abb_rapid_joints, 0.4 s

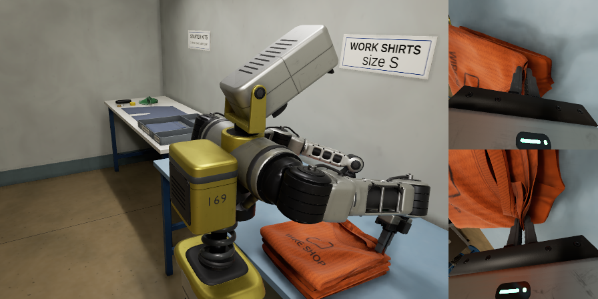R joints 79 8 -104 41 -74 90 -58, 500 -107 89, -38 -1 -93, 93 1 -38, 8. L joints 76 10 -96 43 98 -93 -57, 499 117 89, -38 0 -93, 93 0 -38, 7. Torso joints 482. Base. Camera -344 -644 724, 43 83 -34, 89 -45 2
T_ROB_R: MoveAbsJ [78.8,7.6,-104.3,41.2,-73.6,90.0,-58.2], vmax, fine, tool0;
T_ROB_R: g_MoveTo 7.6;
T_ROB_L: MoveAbsJ [75.8,10.1,-95.6,43.0,98.3,-92.9,-57.3], vmax, fine, tool0;
T_ROB_L: g_MoveTo 7.1;
Set_torso [481.8];
Set_base [0.0,0.0,0.0];

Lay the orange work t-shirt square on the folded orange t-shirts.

T_ROB_R: MoveAbsJ [79.2,8.6,-104.5,43.4,-74.5,88.1,-56.6], vmax, fine, tool0;
T_ROB_R: g_MoveTo 27.6;
T_ROB_L: MoveAbsJ [76.0,11.9,-95.5,46.3,97.4,-90.9,-55.4], vmax, fine, tool0;
T_ROB_L: g_MoveTo 27.9;
Set_base [-0.1,0.0,0.0];
